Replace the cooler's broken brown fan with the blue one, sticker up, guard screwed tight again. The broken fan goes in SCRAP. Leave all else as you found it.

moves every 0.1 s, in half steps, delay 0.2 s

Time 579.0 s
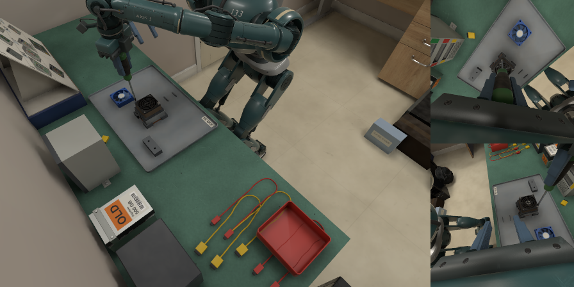C555 R441636460545571446423500436048e413609563 L427636422500600500548500588029e499602422

L497500499500618500500
L497500499500620500500
L497498499498620501500e498502501
L498500501498618501500
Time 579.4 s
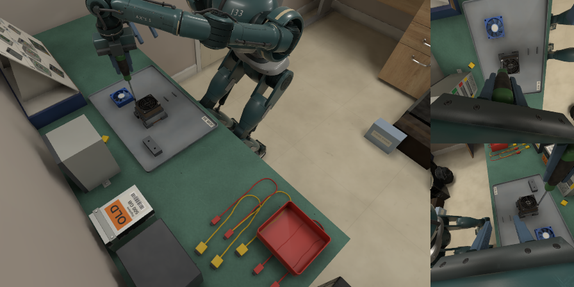C555 R441636460545571446423500436048e413609563 L426636422500600499595500530029e499603421

L499500503499614498500
L500502500499594498500e500502500
L500504500500572500500
L500506500500538500500
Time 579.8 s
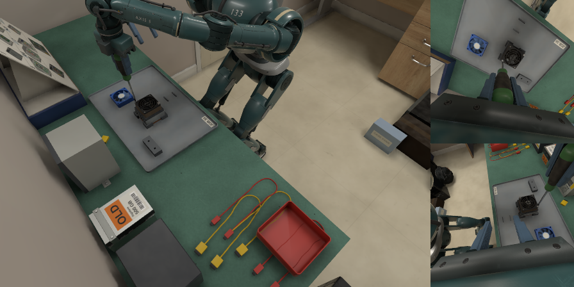C555 R441636460545571446423500436048e413609563 L426636422500600500578500437029e498604422

L500512500500506500500
L500508500500464500500
L502504499500434500500
L500504500500448500500
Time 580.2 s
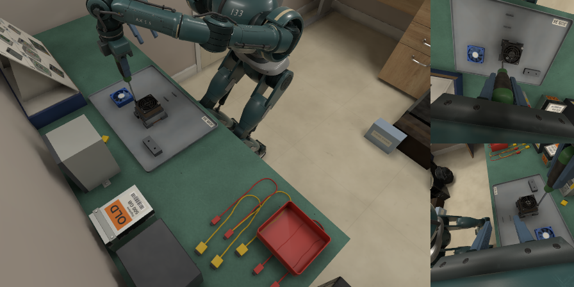C555 R441636460545571446423500436048e413609563 L426637422499600500564500423029e498605421

hold
hold
hold
L500504500500456500500e501494502
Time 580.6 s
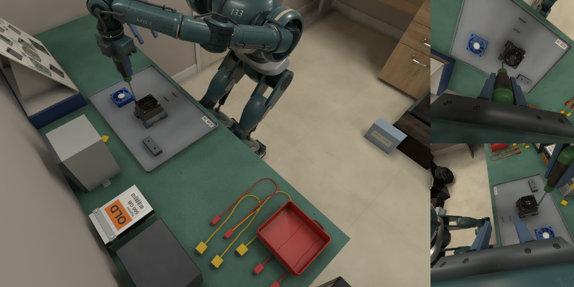C555 R441636460545571446423500436048e413609563 L426637422499600499583500445029e499605420

L500504500502414499500
L502504499502394499500
L502504499502386499500e503494501
L503504501502382499500
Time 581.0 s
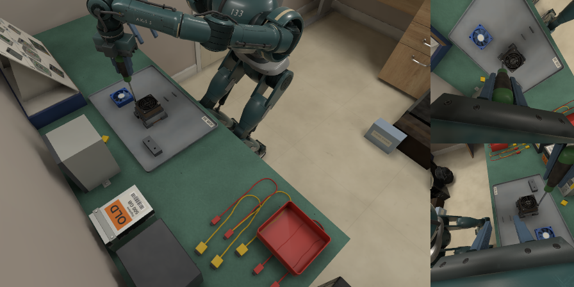C555 R441636460545571446423500436048e413609563 L426638422499600500596500473029e499604420

L501506502502378499500
L501506502501378497500e499494507
L501506502502380499500
L502506504502382499500
